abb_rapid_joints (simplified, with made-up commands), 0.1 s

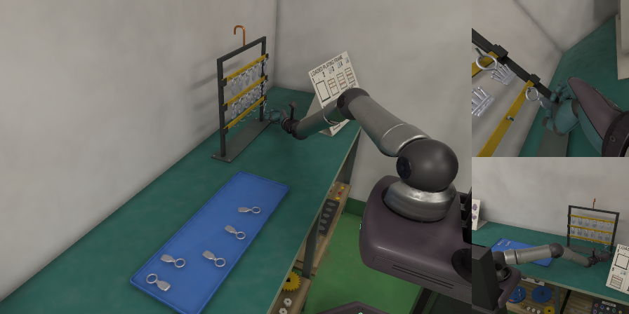R joints 54 91 16 41 -30 -34 94, 685 -563 849, 99 4 -12, 4 -100 -1, 8, tips 17 31 107, 19 62 108, 7 45 63, -10 43 56, -22 41 51. Torso joints 674. Base. Camera 148 719 1496, 40 -74 -54, -89 -46 -1
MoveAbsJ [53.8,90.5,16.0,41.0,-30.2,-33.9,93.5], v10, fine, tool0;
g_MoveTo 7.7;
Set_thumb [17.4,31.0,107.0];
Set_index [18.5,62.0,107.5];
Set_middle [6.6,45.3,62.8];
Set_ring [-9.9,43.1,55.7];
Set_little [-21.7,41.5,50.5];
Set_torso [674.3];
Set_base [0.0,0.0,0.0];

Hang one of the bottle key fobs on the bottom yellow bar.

MoveAbsJ [53.8,90.3,16.0,41.4,-30.0,-34.0,93.4], v20, fine, tool0;
g_MoveTo 0.0;
Set_thumb [18.4,40.8,102.3];
Set_index [19.9,53.3,103.2];
Set_middle [6.6,44.6,62.4];
Set_ring [-10.2,42.5,55.9];
Set_little [-21.3,41.5,50.5];
Set_base [-0.2,0.2,0.0];
